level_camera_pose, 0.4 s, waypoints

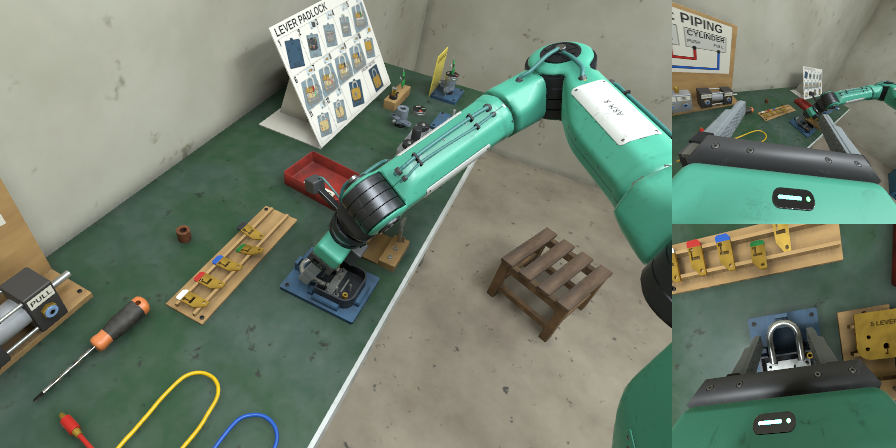R 10 634 543, -36 91 21, 48 -1 88, 65. L -84 359 66, -22 7 97, 96 -15 23, 110. Base. Camera 675, 5 70 71, 100 -7 0
R502658386464591521548499588065 L479590267478507597596485523110 B500500500

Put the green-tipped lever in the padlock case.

R491650391470594516547500588045 L479590266478507597596485523110
